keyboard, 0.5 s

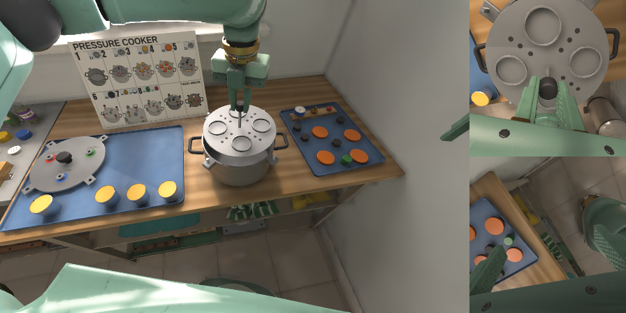R 442 287 201, -1 100 0, -13 0 -99, 110. L 13 298 371, 1 100 0, 96 -1 -27, 21. Base. Head 8 54. Camera 1315, 0 81 59, 100 0 0

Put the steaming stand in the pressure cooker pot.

L> d1 f8 x21
